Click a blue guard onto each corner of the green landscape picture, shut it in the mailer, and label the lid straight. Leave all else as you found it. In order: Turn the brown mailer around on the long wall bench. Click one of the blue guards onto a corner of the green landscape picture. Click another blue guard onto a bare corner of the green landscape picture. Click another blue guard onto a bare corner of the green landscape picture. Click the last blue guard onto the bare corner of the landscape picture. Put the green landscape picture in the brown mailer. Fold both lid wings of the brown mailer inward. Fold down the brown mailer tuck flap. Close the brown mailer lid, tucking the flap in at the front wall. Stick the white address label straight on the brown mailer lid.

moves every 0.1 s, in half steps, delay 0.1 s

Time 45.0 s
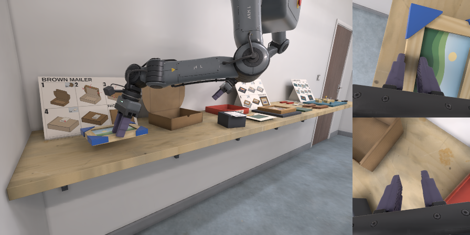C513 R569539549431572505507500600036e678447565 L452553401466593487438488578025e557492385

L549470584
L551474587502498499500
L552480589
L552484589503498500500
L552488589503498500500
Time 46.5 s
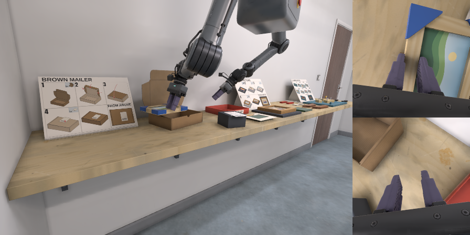C513 R569539549431572505507500600036e678447565 L497544473467593484433489573025e521489392

L548502577
L544502572501498502500
L539502566
L526500543
L510498515
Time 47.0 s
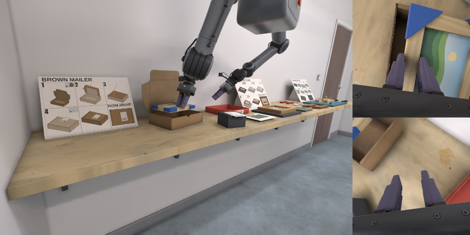C513 R569539549431572505507499600036e678447565 L510546494467593484431489572025e521491413

hold
hold
L500520503503500500500
L498542504
L498550501
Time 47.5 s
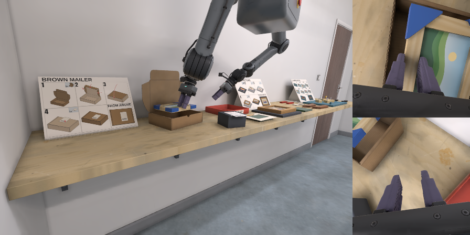C513 R569539549431572505507500600036e678447565 L511548496468593484431488572025e522492415

L498550501
L500550500
L501546502
L500536500
L498522501
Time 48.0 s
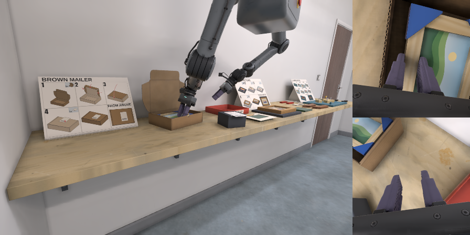C513 R569539549431572505507500600036e678447565 L511562496468593484431488572025e524492417

L500516500
L501512502
L500506500
L498502501
hold
hold
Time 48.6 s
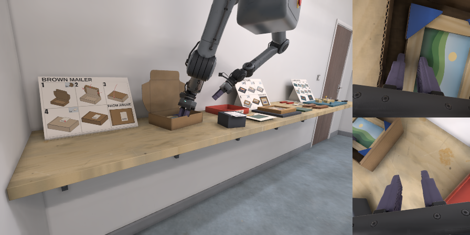C513 R569539549431572505507500600036e678447565 L511567496468593485431488572025e525493417

L500498500
hold
hold
hold
L498500501500500500510
L498500501500500500507
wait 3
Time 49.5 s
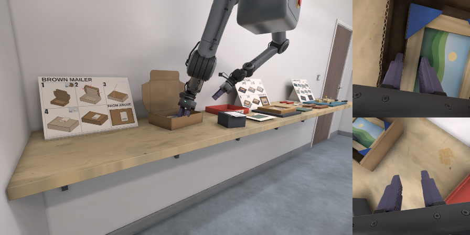C513 R569539549431572505507500600036e679447565 L511567496468593484431489572035e525493418

hold
L500486500
L500454500501500502500
L500428500
L499422498503496500500
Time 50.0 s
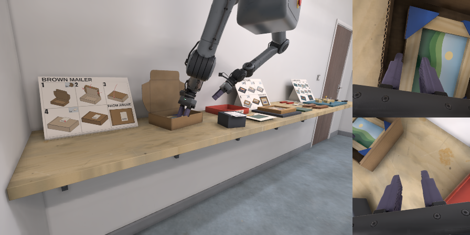C513 R569539549431572505507500600036e679447565 L511562497467593485431488572032e524492416

L500432497514486502500
L505458493538468506500
L507478489556452506500
L508486488564444503500
L508486491566444496500
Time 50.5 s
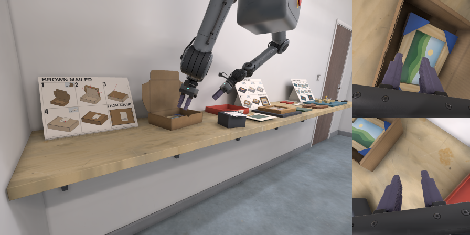C513 R569539549431572505507500600036e678447565 L512547495466594503418469549032e518490405

L508484491568446489500
L511484488569448484500
L511484488567450478500
L511484488566454473500
L508484488562458472500
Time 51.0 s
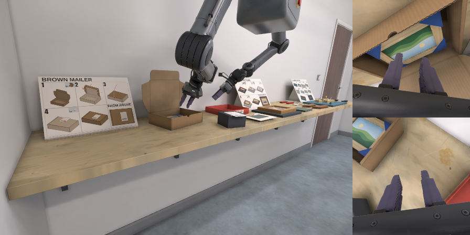C513 R569539549431572505507500600036e678447565 L515542493465583543407472479032e516484384

L505486491550468476500
L503492498527486486500
hold
L498500501500500500500
hold
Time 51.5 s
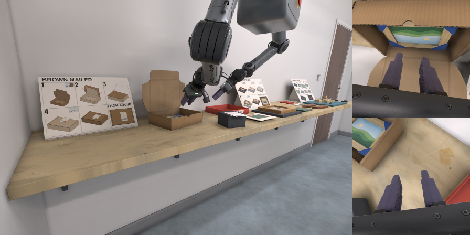C513 R569539549431572505507500600036e679447565 L516540491466570563412501452032e523481371

B498498500
B490491499
B479482498
B468473497
B462467496
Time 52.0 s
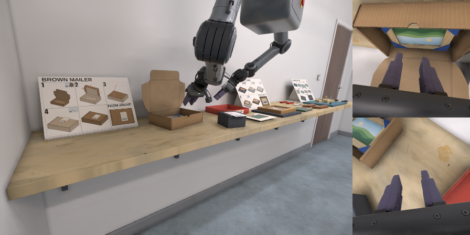C513 R574539549431572505507500600036e685447565 L522539491466571562412500452032e529481371

B462467496
B468472497
B478480498
B490491499
hold
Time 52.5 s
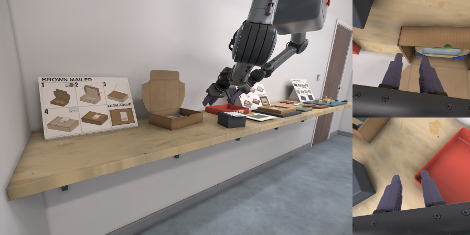C513 R601539549431572506508500600036e710447564 L548540492467571563412500453032e552481372

hold
hold
hold
hold
hold
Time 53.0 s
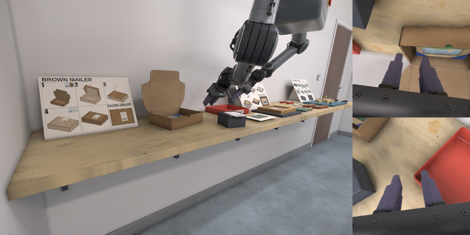C513 R601539549431572506508500600036e711447563 L547540492467571563412500453032e552481372

L459480507504532515492
R493498501498498501488 L419458512507564528500
R444484502496488508500 L399448506504576533500
R407468506496476514500 L406450505498578530500
R391460509496470514500 L404450503492576525500
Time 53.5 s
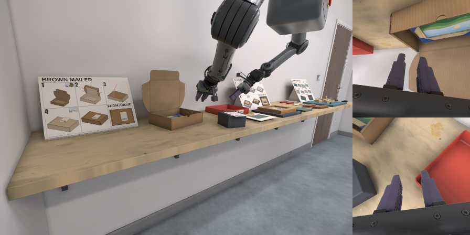C513 R596538549429570502504501600029e709449564 L533532493481564575402484489024e534467368

R388460509495466512500 L399450500487572521500
R391462509495464509500 L397450497480566519500
R394460509498466507500 L397452497473558517500
R394462509499466506500 L392454495469548515500
R394464509500464503500 L390456495465538511500
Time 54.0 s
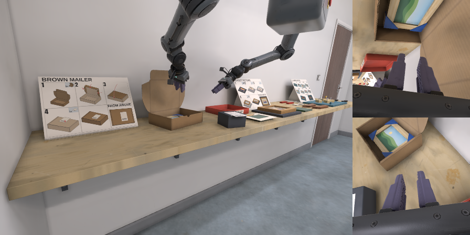C513 R566527551425562476473503596024e689458569 L506519494514574565421469553024e513450377

R395464508502464499500 L388460496461528509500
R394462509503468497500 L386464500459516507500e450448631
R400466510507470496500 L390474502461504503500e459430629
R407470509509472495500 L393484502464494504500e470418631
R422474509508480494500 L407494504471488503500e487430619
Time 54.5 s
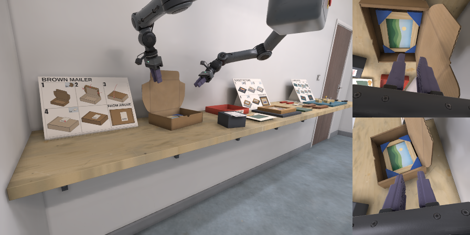C513 R537517554436563455443501582024e653457574 L476510493520592533437487576024e499438409

R438478509508486494500 L425502507480484501500e502450607
R451486507506488495500 L441510504484484500500e514464605
R470490504506494498500 L461504503491490502500
L484498503
hold
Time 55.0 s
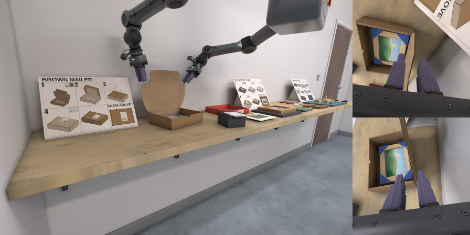C513 R520511556445568451432499574024e629447572 L457510495517597518428499569024e499425436

R500502500
R497498503500500500500
R500500500
hold
hold
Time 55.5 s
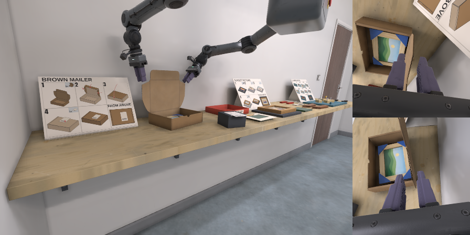C513 R520512556446568451432499574024e628447572 L457510494516597518428499569024e499425436

hold
R498502501
hold
hold
hold
Re501490504
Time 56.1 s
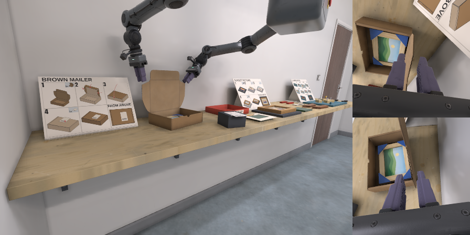C513 R520512556446568451432499574024e628447572 L457510494516597518428499569024e499425436

Re502478512
R500498500e501472514
Re501470514
Re500470513
Re499470511
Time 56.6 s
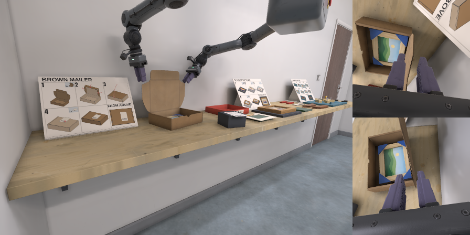C513 R520512556446568451432499574024e629442575 L457510494516597518428499569024e499425436

Re498468510
Re496472508
hold
hold
hold
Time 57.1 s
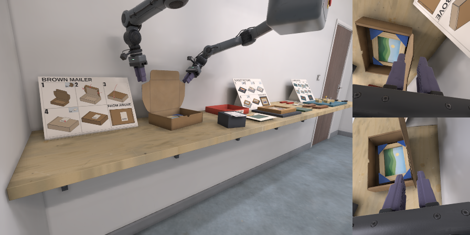C513 R520512556446568451432499574024e628435577 L457510494516597518428499569024e500425436

R491512492 L504528505
R483522483 L509556511e511522520
R481526480 L512566511
R480522482497500500476 L507556512500500500476
R488514489 L505534506
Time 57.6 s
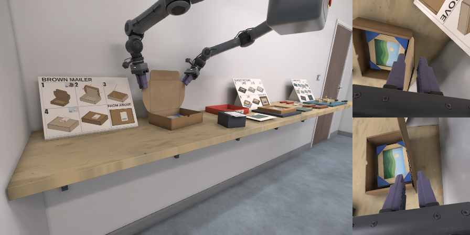C513 R517516553446568451432499574024e624437574 L459521496517597518428500569024e502429441

R497506497500500500500
L497500500
hold
hold
R500500500
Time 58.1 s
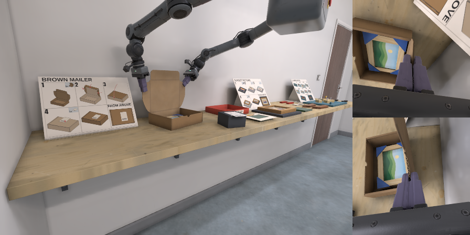C513 R516518552446568450432500574002e622438573 L459524497517597518428500569006e504431444

hold
R502500499502502499500 L503502500501496502500
R502500496505514493500 L506502498504484499500
R506502492510530487500 L511502494508470494500
R511506488515546480500 L518504493515456490500
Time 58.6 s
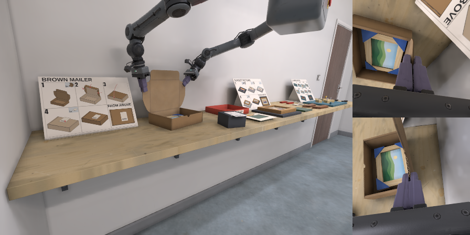C513 R516517551443569456438500578002e624439574 L459524496515597520422499563006e502432438

R514506483515558475500 L522504492521444491500
R515506477513562471500 L525504490525440495500
R515508477512564470500 L526504491527440496500
R513508474507566471500 L528504493530440499500e523530373
R511510476504564473500 L528506493533438502500e529524383
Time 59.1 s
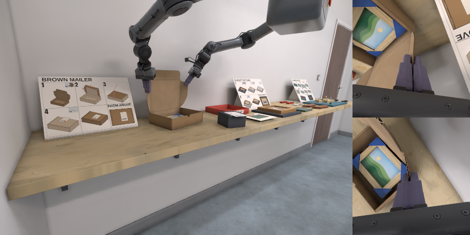C513 R519518546446584497488496599003e626440574 L465524494502590543401496514006e500441406

R511512473500564474500 L531506493535438505500
R512512470495566478500 L529508494536440506500
R510512468490564482500 L530510496539442510500
R509514467487562485500 L529512497539442512500
R506514467485562489500 L530514499539442512500
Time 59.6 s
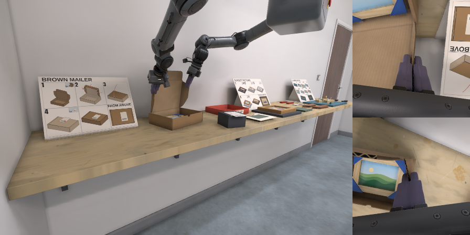C513 R521520538467592522546496588003e610444561 L473525493466572560410494456007e509447382

R505512468482558494500 L528516500538446515500
R504512471480548498500 L526516497533452515500e538566515
R506512472483538501500e486498483 L523520497529460513500
R514516473498522510500e500498500 L522526489527478517500
R522524469515506519500e514514507 L523536478526494525500
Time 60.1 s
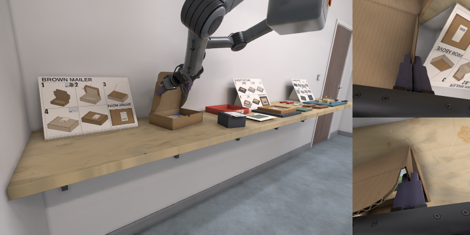C513 R523523531476594525581505559002e602447550 L479526492432548556439506421006e519462381

R529534466521500522500 L526544471524506529500
R530538467522500523500e523540497 L524548473520514530500
R524536473519500520500e518536490 L518548475516516529500
R521532478517498517516 L515544480512514524500
R511520488509498508500 L511532491505508512500
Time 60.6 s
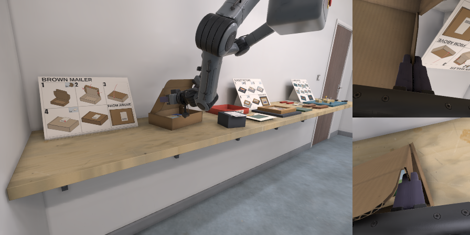C513 R529532523455577546579510560002e607454550 L484534485429512569431503428006e529474384

R505506496 L504520499498502501500
hold
R504496499
R517478486 L501510502
R532456476497500500540e536546494
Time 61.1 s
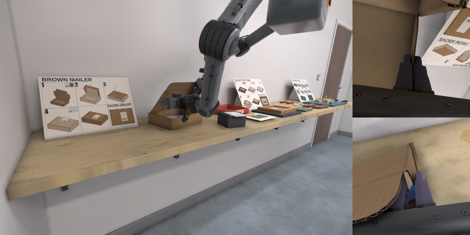C513 R531533522454575548579510561018e607456549 L485536484429507571429501429006e532477386

R540448485499490498540e558554507
R543448496500478497528e564540525
R526426471499456498500e538500534
R506402435497436497500e505462540
R490394418499428496500e471420544
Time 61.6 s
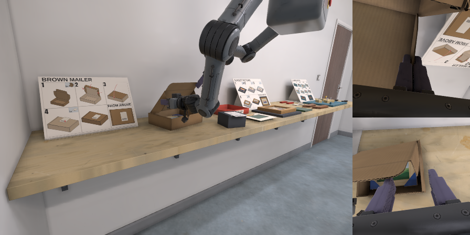C513 R540515514444576533561511578060e619464554 L485536484429507571429502429006e532477386

R477400412499426496500e451378548
R453418417498426494500e457386535
R428440425496424493500e468416518
R407480452498424494500e478448505
R393518487496424495500e481476492
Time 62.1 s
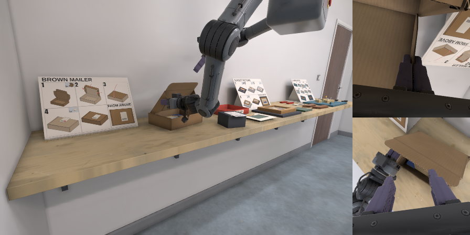C513 R526494493441580490497510599060e609439563 L485536484429507571429502429006e532477386

R396542515495428497500e474486480
R409550531496432498500e455476464
R427548537497440500500e447474451
R440544537497448500500e438468434
R462530529499466498500e450472442
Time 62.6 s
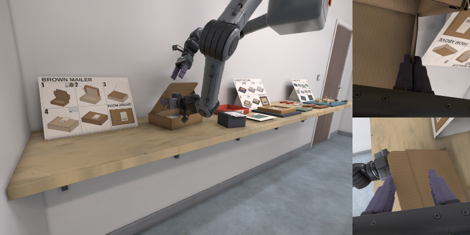C513 R502506498462581456439514578060e599432555 L485536484429507571429502429006e532477386

R481508515500486500500
hold
hold
R502504499501502502515
R511516488
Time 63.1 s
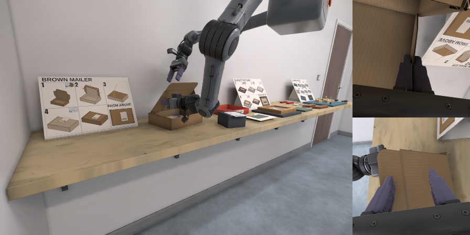C513 R498509501467581451431515571060e592428547 L485536484429507571429502429006e532477386

R521528478
R522538477
R520542481
R520546481501500502500
R517548483505498503493
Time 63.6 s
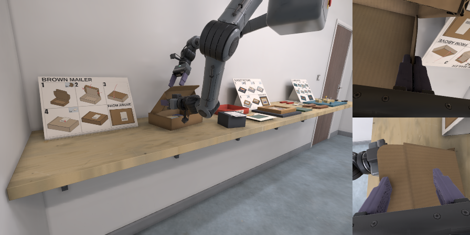C513 R503517496466581452432514572075e594433548 L485537484430507571429502429006e532477386

R509548492513498510500
R500544503520500518483
R490542513522500521500
R484536518521500519496 L498498504497500500512
R489518512507500505500
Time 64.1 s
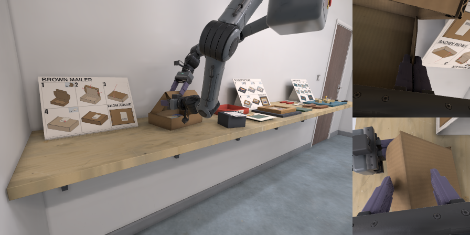C513 R503527495456581462430495571061e597439549 L485538484429508570429501429006e532477386

R498510510491502489500 L510498497
R505504496483502483500 L533504471
R506498492483502483500 L548512445
R505498493490500488500 L520512432499502498500
L483506429499502496536e487468462
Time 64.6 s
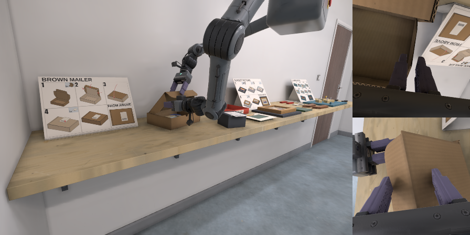C513 R503527495464581454431511572071e595439546 L491539476430509571429501429018e534477382

R497500503500500500500 L493512415492506484500e474444443
R500502500 L521524413483512470500
L501540458480514462500
L458544521480514460500
L436536568481514461500
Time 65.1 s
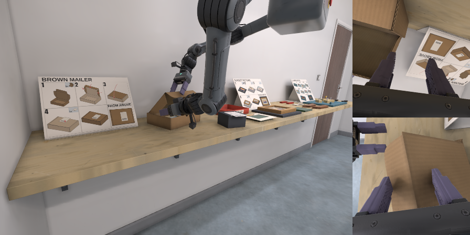C513 R503527495465581453431512571071e594439545 L489546460441533574425510435054e528462368

L438526579481512464500
L449520573482510468500
L459516560484510474500
L477520535490506482500
L490524516495504491500e490506526
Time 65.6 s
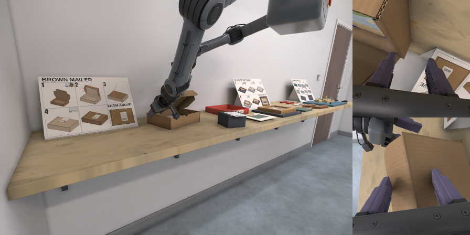C513 R503527495465581453431512572071e594439545 L474552478462558572423523440054e517457377

L499528506497502497500e496510521
L500524503
L505520496
L505518496
hold
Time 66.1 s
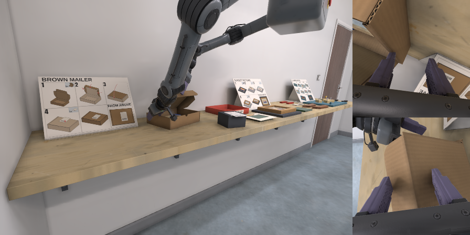C513 R503527495465581453431512571071e594439545 L473556480464559572423526441055e516459381

hold
R498514504510498510491 L505520496
R496524508518494519487 L505522496
R495530512521494522500
R494532515521496519500
R501540507520498518500
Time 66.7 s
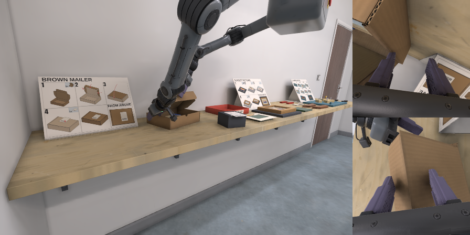C513 R502531496458581460428497569059e596441546 L473556480465559573423527442055e516459381

R508544501518500516500
R512546498518500519500
R510542500518500519500
R507526502513502513500
R502510506
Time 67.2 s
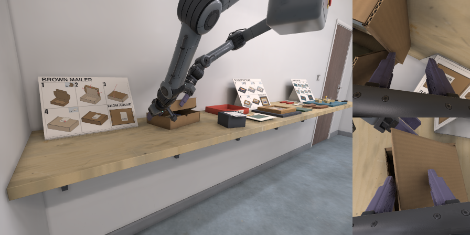C513 R504541495445579472429475566059e599447546 L473556480465558573423527442055e516459381

R501504507503500500500
hold
R501506507504500502500
R505522503510500510500
R512536498514502514507
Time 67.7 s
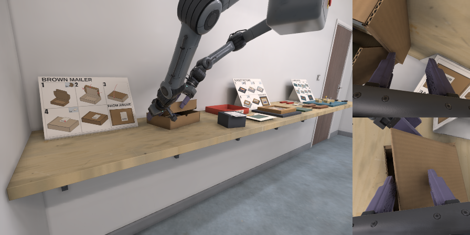C513 R504543494442578474431470565059e599448545 L473556480465558573423527442055e516459381

R516536492507502505500
R523530487496500493500
R521520485486500483500
R518514488478500477500
R515512490477500475500
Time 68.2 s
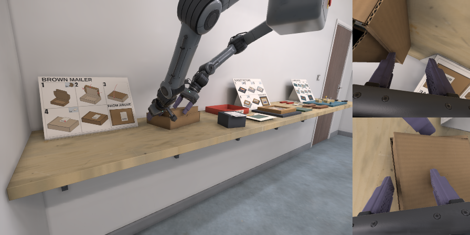C513 R508550492445579473430474567066e600452543 L473556480465559573423527442055e516459381

R512510493477500475500
R511510494477500475500
R508514494481500477500
R506518495487500485500
R505516496494500492500
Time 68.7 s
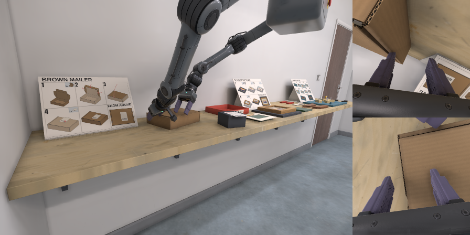C513 R510553490462582457428503569066e597453537 L473556480465559573423527442055e516459381

R504512499
hold
hold
R505474503499500498460 L511486494493500504467
R505444516497502500460 L522454489492506509500
R500440557497514505460 L552436478495524519500
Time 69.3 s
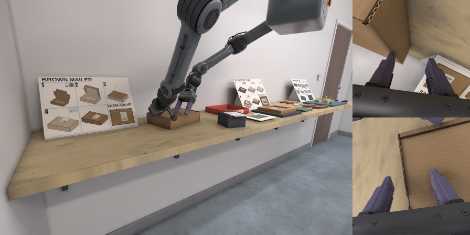C513 R510552490464582455428505569066e597453537 L474555479465560572423526442054e516458380

R500456598496524511460 L585444462497538531500
R507468616495528512460 L610456454498544535500
R506468621495528512466 L617458456499546537500
R502466622496528514500 L615458457502544540500
R502468620496528514500 L619464462506540542500
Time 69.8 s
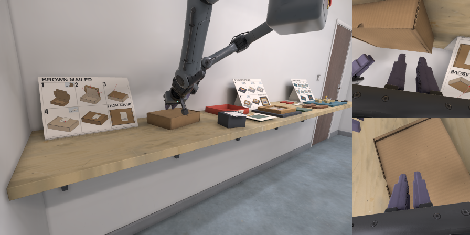C513 R511539515448576462443503582006e611448559 L498540469475554580404500470022e517444365

R506472614496528511500 L624468465507536543500e513490479
R504474600498524510500 L622472470507534546500
R501484558498514507500 L622476475508530548500
R501496517 L626484480508526548500
R500502500 L628492486509522549500
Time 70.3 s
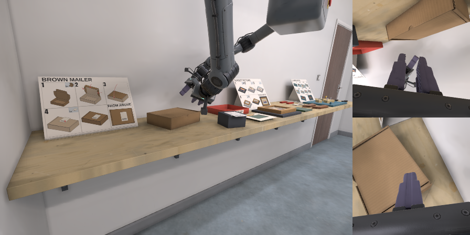C513 R512532542433570473463500593000e624447570 L531531460484542589408460502022e522442358

L626498493508520551500
L627506500506516552500
L623516508505510553500e563596526
L619530519503508554500e577604538
L611540528502506556500e591600545
